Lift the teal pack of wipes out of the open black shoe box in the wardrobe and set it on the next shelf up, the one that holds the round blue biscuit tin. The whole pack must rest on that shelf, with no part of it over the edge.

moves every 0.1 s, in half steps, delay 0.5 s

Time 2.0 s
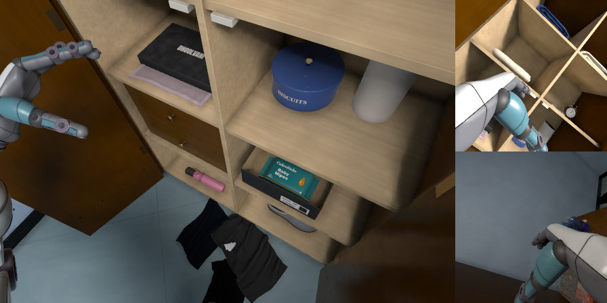C559 R612575215499499600598518501119t521486652i530630654m506630655e585680120 L433579331600508500497535407119t521513652i530370654m506370654e327682274

hold
L501504502
L504510505501502502500
L509522511502506504500
L514536518500510506500
L519554525501512508500
L524570527502514510500
L529584529502516510500
L533596527503516512500
L536602524504514514500
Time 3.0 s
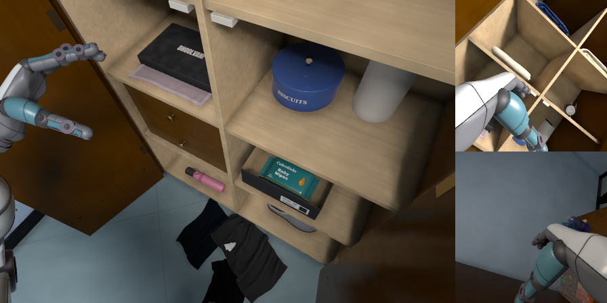C559 R612575215499499600598518501119t521486652i530630654m506630655e585679120 L434583333599511497493536407119t521513652i530370654m506370654e327683273

L540602518504514514500
L543602510504512514500
L544602508504512516500e516522487
L546600502504510516500e514520488
L549600497506508515500e512518488
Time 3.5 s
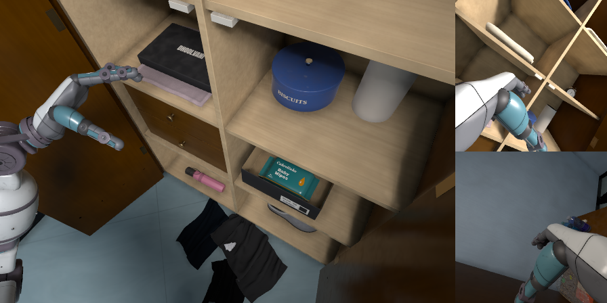C559 R612575215499499600598518501119t521486652i530630654m506630655e585679120 L442605339597521484477537410119t521513652i530370654m506370654e329689268

L549600493506506515500e510516487
L550598490506506515500
L552596489506504515500
L553596487508502514500
L555594486509502516500
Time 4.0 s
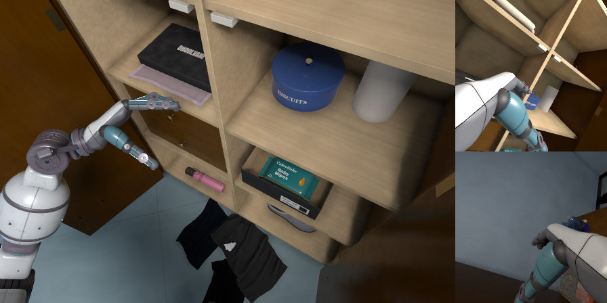C559 R612575215499499600598518501119t521486652i530630654m506630655e585679120 L454632340591533475464537414119t521513652i530370654m506370654e333695264

L556594483511500515500
L557592487513498516500e524524490
L560592488513496516500e532530489
L564588493516496517500e541532494
L568586498516494517500
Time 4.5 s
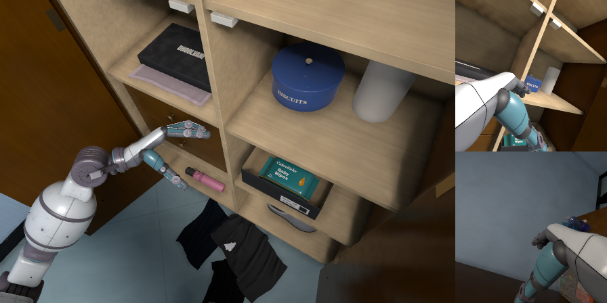C559 R612575215499499600598518501119t521486652i530630654m506630655e585679120 L467657336585545475456537418119t521513652i530370654m506370654e336699261

L575580508518490518500
L580572516520488518500
L585562528521488519500
L589552537519488520500
L591540547519486520500e624542511
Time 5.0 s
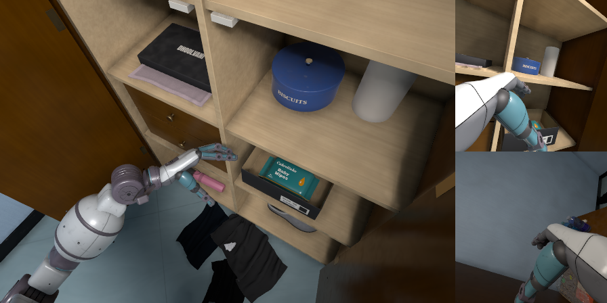C559 R612575215499499600598518501119t521486652i530630654m506630655e585679120 L483681335579560484453541422119t521514652i530370654m506370654e346707259

L593532552519484520500
L595524556517484521500
L594518561517484521500
L588514561515486520500
L579512556514488518500
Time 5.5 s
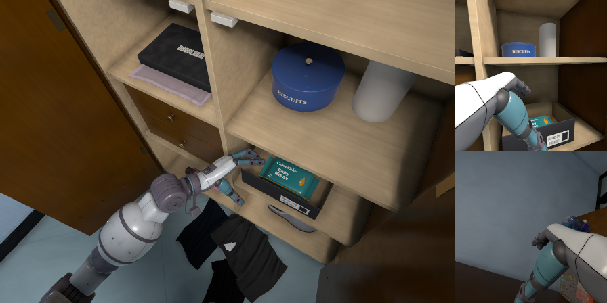C559 R612575215499499600598518501119t521486652i530630654m506630655e585679120 L502697341569572500453546425119t521514652i530370654m506370654e364716261

L567510548513490516500
L553510539512492514500
L536508530510494509500
L522508521507496506500
L511506511
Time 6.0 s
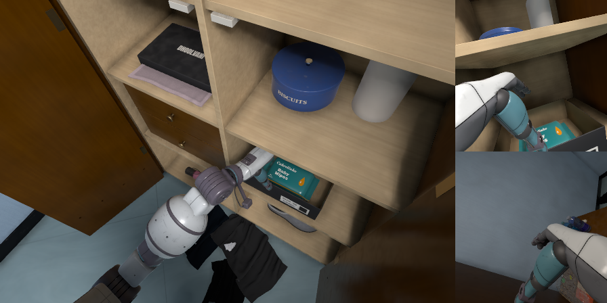C559 R612575215499499600598518501119t521486652i530630654m506630655e585679120 L527703358553582520454548426119t521514652i530370654m506370654e402720268

hold
hold
hold
hold
hold
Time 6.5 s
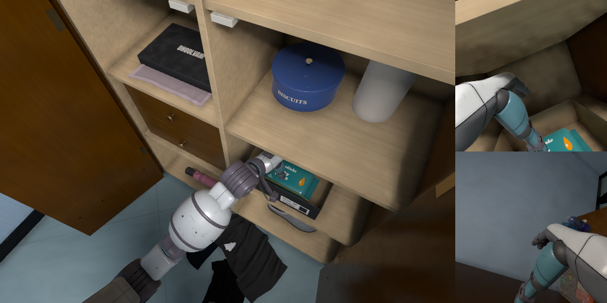C559 R612575215499499600598518501119t521486652i530630654m506630655e585679120 L536706365545585528453550427119t521514652i530370654m506370654e413719271

L498500501
hold
L498500501
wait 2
L501508502499498503500
L501516502497498503500
L503532501492500506500
L502548504488500507500
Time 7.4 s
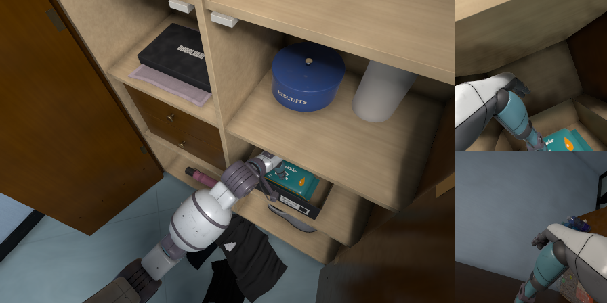C559 R612575215499499600598518501119t521486652i530630654m506630655e585679120 L536706366546584528453550427119t521514652i530370654m506370654e413719271

L503568507481500512500e504492516
L503582507476500514500e501484530
L504588509473498518500e508480536
L503586507471500519500e509478542
L502574506473500518500e513478538
L500564504478500515500e516482528
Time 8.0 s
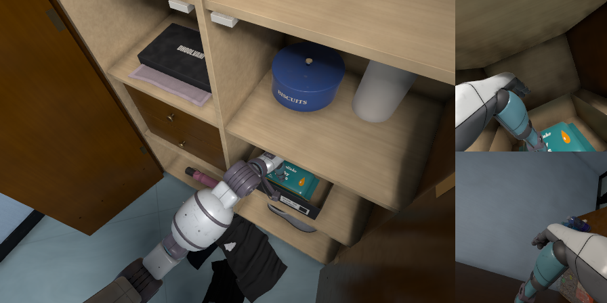C559 R612575215499499600598518501119t521486652i530630654m506630655e585679120 L536712366542587524452544424119t521514652i530370654m506370654e414719271

L501554502483500511500
L501546502486500508500
L501534502490500506500
L501522502493500505500
L501510502
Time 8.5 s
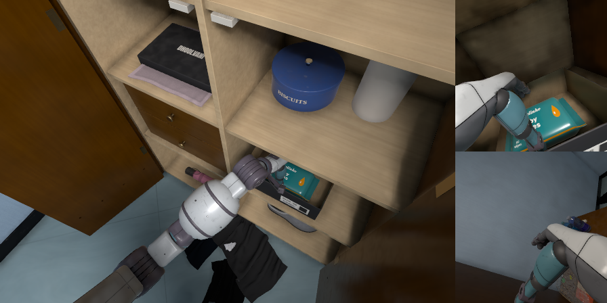C559 R612575215499499600598518501119t521486652i530630654m506630655e585679120 L537734367528596503447518417119t521514652i530370654m506370654e416714280

hold
hold
hold
hold
L502500499
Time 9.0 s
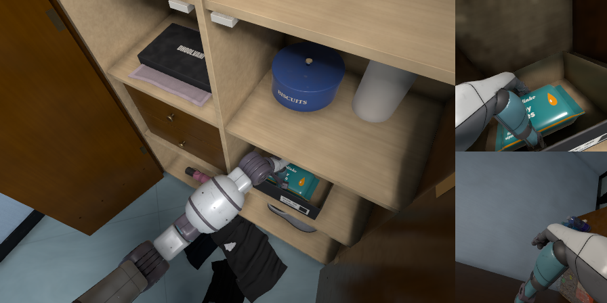C559 R612575215499499600598518501119t521486652i530630654m506630655e585679120 L537745367520597491446503416119t521514652i530370654m506370654e420712283

hold
L502500499
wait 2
Lt500497501i500503501m500503500
Lt500496501i500505501m500505500
Lt500496501m500505500
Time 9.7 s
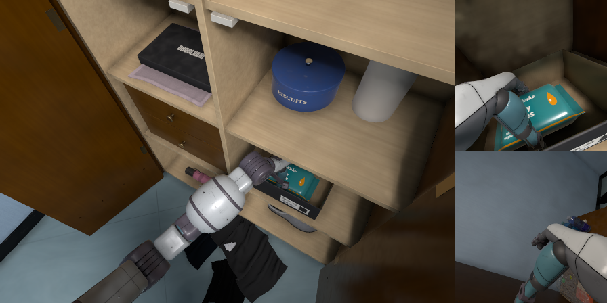C559 R612575215499499600598518501119t521486652i530630654m506630655e585679120 L537745367520597491446504416119t521514652i530370654m506370654e420712283

Lt500496501m500505500
Lt500494500i500498500m500505500
Lm500505500
Lt500496500i500499500m500499500
Lt500496501i500506501m500502500
Lt500484503i500513503m500507501
Lt500472503i499519503m500512500
Lt500469502i499519503m500512500
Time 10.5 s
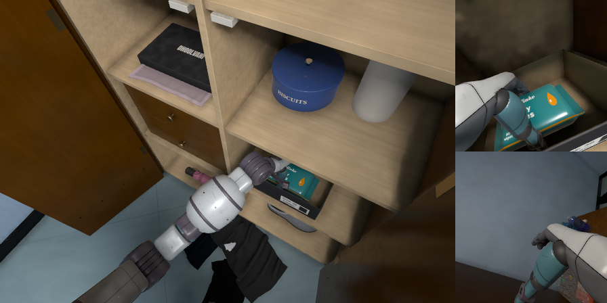C559 R612575215499499600598518501119t521486652i530630654m506630655e585679120 L537745367520597491446504416111t522506653i530373654m506377654e420712283

Lm500512500
hold
hold
L499492498501500497500
L499484498503500497500
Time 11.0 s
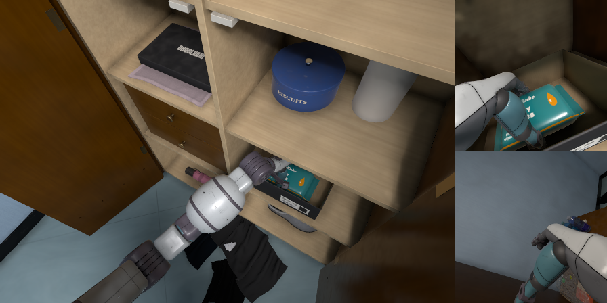C559 R612575215499499600598518501119t521486652i530630654m506630655e585679120 L537745367520597491446504416105t521504654i529378655m506378654e420712283

L499472498507500495500
L499460498510500494500
L498444496514500492500
L498430496517500489500
L496418495522500485500
L495410493525500483500
L495410493527500482500
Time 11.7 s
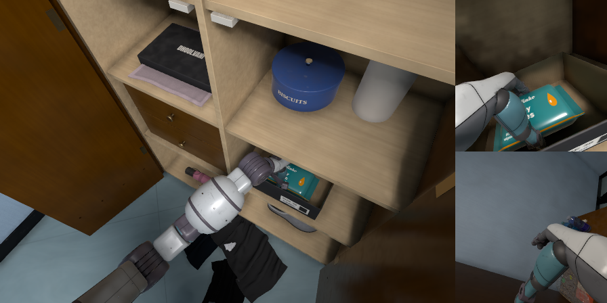C559 R612575215499499600598518501119t521486652i530630654m506630655e585679120 L537742367523597494446508416105t521504654i529378655m505378654e418713282

L497416493525500483500
L498432494521500487500
L498448496516500491500
L499464498510500494500e489500500
L499476498507500495500t502469501
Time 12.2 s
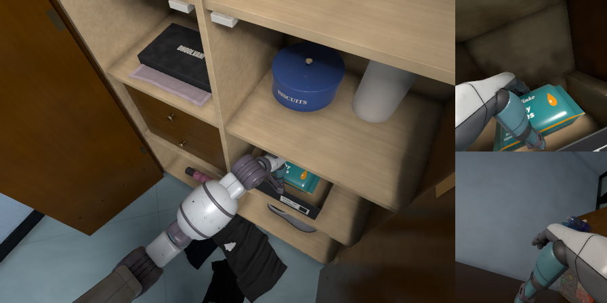C559 R612575215499499600598518502119t521486652i530630654m506630655e585680120 L537722366534593512449529419105t521504654i529378655m505378654e413716278

L499488498
hold
hold
hold
L497496493
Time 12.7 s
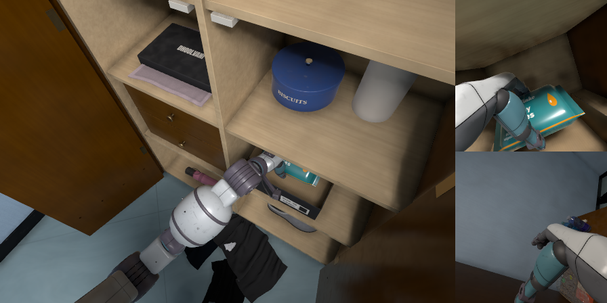C559 R612575215499499600598518501119t521486652i530630654m506630655e585679120 L536708366543587526453546425105t521504654i529378655m505378654e410717276

L493496483
L487494469502498499500
L481494454502496499500
L475492435504494498500
L469490420504494500500
L464488407504494500500
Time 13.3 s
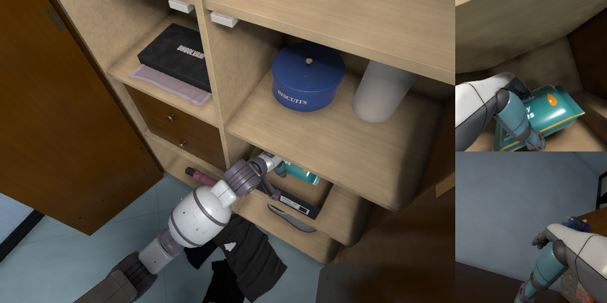C559 R612575215499499600598518501119t521486652i530630654m506630655e585679120 L536707365543586526453547425105t521504654i529378655m505378654e409717275

L459486400504492500500
L459480396503492503500e461520438
L463470394503492503500e454508463
L468456401503492501500e472508468
L474444407503494501500e497508467
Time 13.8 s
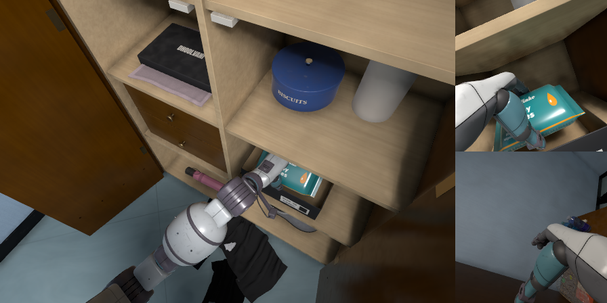C559 R612575215499499600598518501119t521486652i530630654m506630655e585680120 L530706350543585531456549424105t521504654i529378655m505378654e405724260

L483426418501494502500e508498510
L492410428499496503500e529492533
L499400444497496503500e550484564
L508394456e567474589
L514388470497498503500e576458620
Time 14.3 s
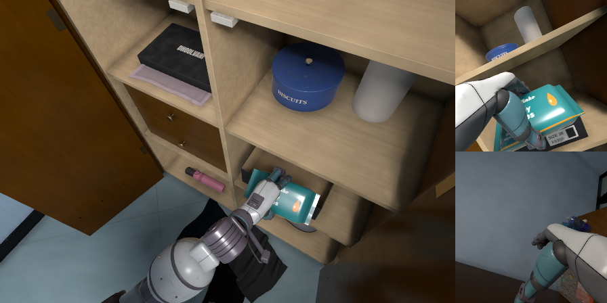C559 R612575215499499600598518502119t521486652i530630654m506630655e585680120 L520698325540584536462551423105t521504654i529378655m505378654e397728247

L518388482495500504500e598452611
L524384490493500503500e622450586
L530386494493500503500e635446565
L536388504493502503500e636436561
L544396518493502503500e628428559
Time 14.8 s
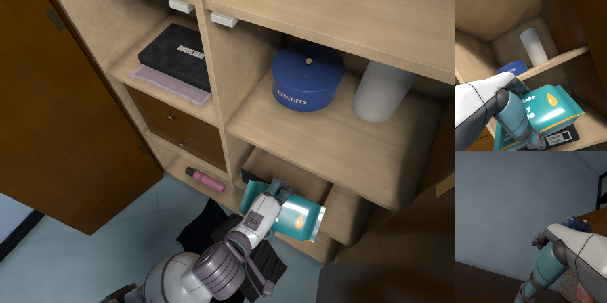C559 R612575215499499600598518501119t521486652i530630654m506630655e585680120 L518678310538585538464551422105t521504654i529378655m505378654e405725257

L554408536491502504500e612422557
L563422552489504505500e572408580
L569442567486504504500e526400604
L570460579486504502500e494400611
L571482588487504501500e475408601
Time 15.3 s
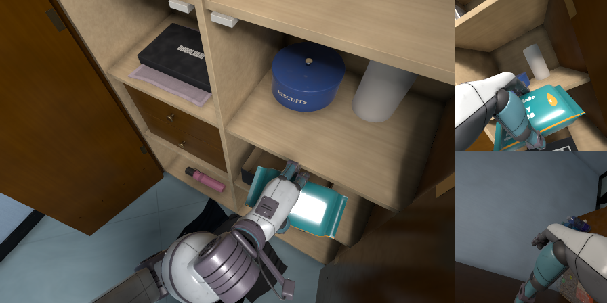C559 R612575215499499600598518501119t521486652i530630654m506630655e585680120 L526647308535588532462545419105t521504654i529378655m505378654e441707282

L572494589487504501500e464412591
L567504589487504501500e460412581
L561510585487504501500e463418567
L552526574484504502500e481448538
L541540557482504503500e502480510
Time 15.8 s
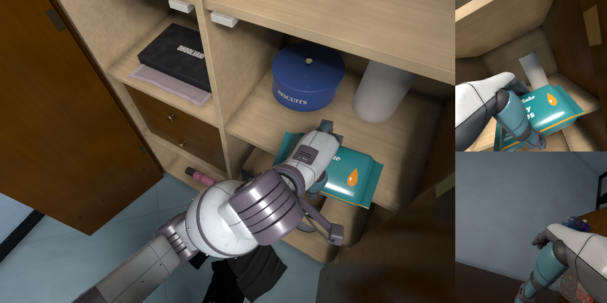C559 R612575215499499600598518501119t521486652i530630654m506630655e585680120 L543633323532592521458534416105t522504654i529378655m505378654e449683305

L528556536481502506500e508506494
L516560524483500507500e494502502
L505552513485500506500e481492512
L499538507489500505500e481492512
L499524503492500501500e492502501
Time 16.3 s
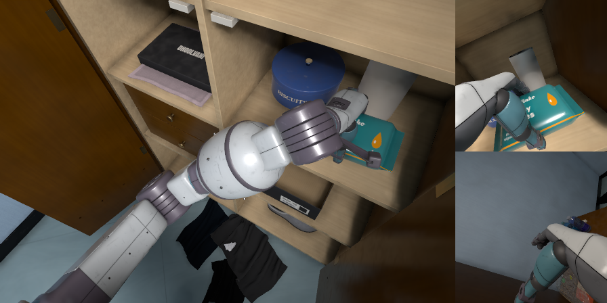C559 R612575215499499600598518501119t521486652i530630654m506630655e585679120 L559636343528596507453520414105t522504654i529378655m505378654e445665319

L500518500494500502500e497506497
L500510500t500469502i500517503e499502498
hold
hold
hold
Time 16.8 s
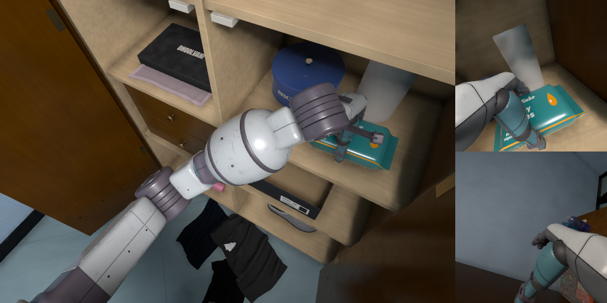C559 R612575215499499600598518501119t521486652i530630654m506630655e585679120 L563649347522597494452506413105t522504654i529378655m505378654e443665320

hold
Lt500478502i500512502m501509501
L502504499t500493501i500504501m500503500
L502502499t500501500i500499500m499500500
L500498500m500499500
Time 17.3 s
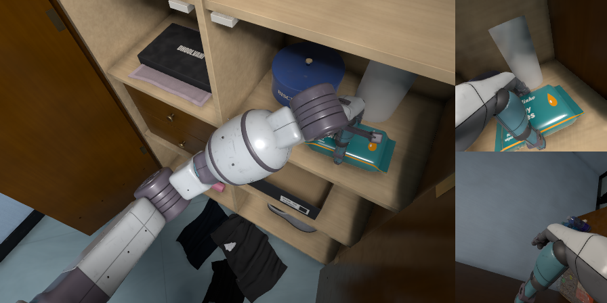C559 R612575215499499600598518501119t521486652i530630654m506630655e585679120 L562651347522597492452504413105t522503654i530378656m505378654e443665320

L500492500502500499500t500501500
L499484498504500498500i500501500m500499500
L498470496507500495500t500502500i500498500m500497500
L498456494510500494500t500506499i500496499m500493500
L494442492516498491500t500507498i500496499m500494500
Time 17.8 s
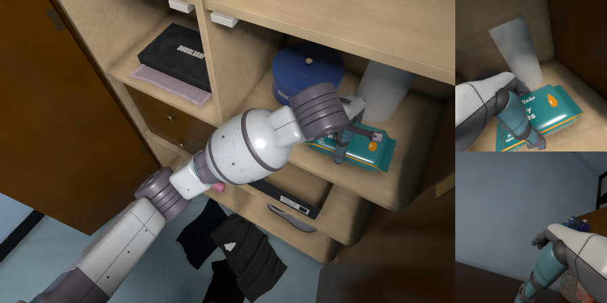C559 R612575215499499600598518501119t521486652i530630654m506630655e585680120 L563650347522597492452504413108t522505654i530375655m505376654e444665320

L490434482518498492500i500497499m500497500
L480442467518498492500t500504499
L471454451518498490500e482498508
L460470434518496491500e474510504
L451480423517494493500e477516501
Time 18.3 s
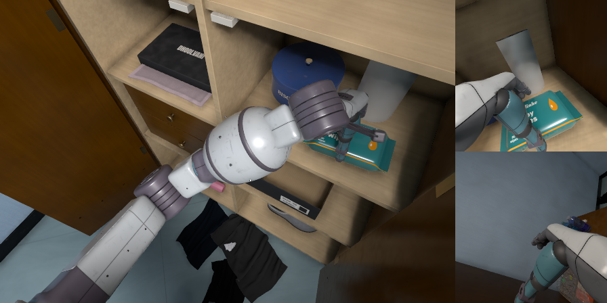C559 R612575215499499600598518501119t521486652i530630654m506630655e585680120 L562643346525597498452510413116t522509653i530373654m505371655e444663320

L449488419515494494500e481518497
L456492425513496495500e486516497
L464494439509496496500e490510498
L471498451507496497500e495506498
L480498467
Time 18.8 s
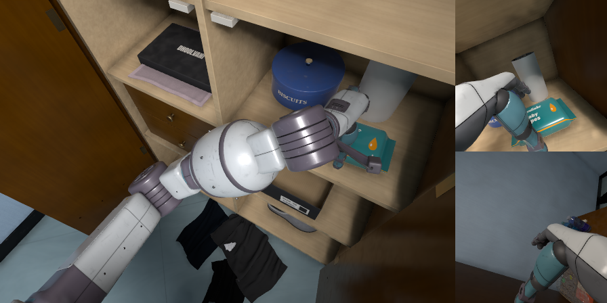C559 R612575215499499600598518502119t521486652i530630654m506630655e585680120 L554630333534593516457531415119t521514652i530371654m505370655e439663322

L488500481503500501500
L494500492
hold
hold
hold
